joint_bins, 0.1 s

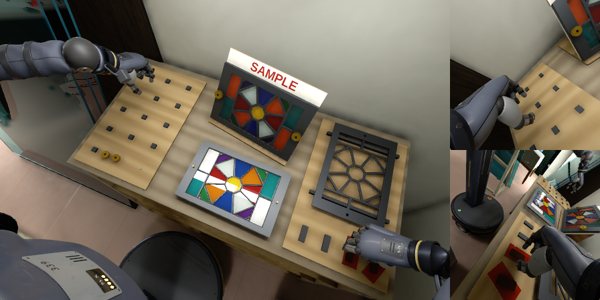R joints 41 66 -35 74 107 -99 -96, 456 -445 45, -1 0 -100, -15 99 0, 16, tips 15 25 124, 16 69 125, 6 43 74, -10 40 66, -22 40 59. L joints 93 68 -97 113 61 -60 51, 550 304 113, 0 0 -100, -100 3 0, 25, tips 15 -19 124, 15 -75 126, 6 -43 74, -10 -40 66, -21 -39 59. Torso joints 671. Base. Camera 270 -194 708, 34 25 -91, 54 -84 -3

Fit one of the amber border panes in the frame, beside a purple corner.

128 127 128 127 127 129 128 56 128 123 127 128 132 128 128 128 128 128 128 128 128 128 128 128 128 128 128 128 128 128 66 128 128 128 128 128 128 128 128 128 128 128 128 128 128 128 128 128 128 128
